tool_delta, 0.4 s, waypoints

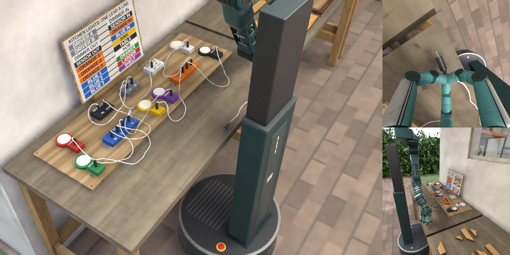R 420 1307 1733, 0 100 0, -4 0 -100, 0, tips 0 -5 136, 6 4 137, -7 4 138. Base. Camera 1346, 1 71 70, 100 -1 0

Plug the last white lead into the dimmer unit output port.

R493500462496499481503t500512491i483490484m517490484 B500500500
